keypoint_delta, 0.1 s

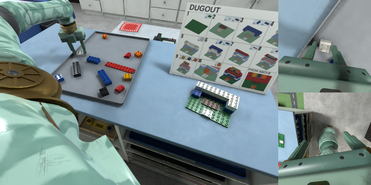R 359 147 -194, 0 100 0, 2 0 -100, 110. L -329 413 624, 0 100 1, 98 -1 19, 46. Base. Head 50 51. Camera 443, 0 78 63, 100 0 0

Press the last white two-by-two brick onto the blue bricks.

R500500500 L500506500500499501500499501
